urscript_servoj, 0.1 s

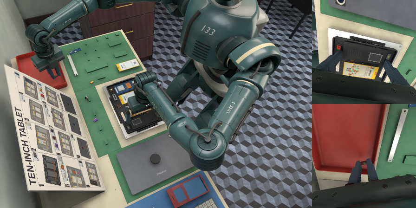R joints 86 24 -91 49 -91 86 -84, 620 -229 899, 0 0 -100, -94 -34 0, 16. L joints 89 35 -101 121 80 -80 -2, 360 94 882, 5 0 -100, 100 1 5, 110. Torso joints 376. Base. Camera 557 536 1693, -28 -48 -83, -90 43 5
servoj([1.5003, 0.4245, -1.5851, 0.8629, -1.5914, 1.4938, -1.4738]) # right
rq_move(219) # right
servoj([1.5515, 0.6035, -1.7645, 2.1171, 1.3991, -1.3993, -0.0301]) # left
rq_move(0) # left
set_torso([0.376])
set_base([0.000, 0.000, 0.0000])

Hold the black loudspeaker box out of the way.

servoj([1.5003, 0.4249, -1.5855, 0.8625, -1.5918, 1.4930, -1.4749]) # right
rq_move(237) # right
servoj([1.5492, 0.6015, -1.7640, 2.1030, 1.4058, -1.3994, -0.0436]) # left
set_base([0.000, 0.000, 0.0001])
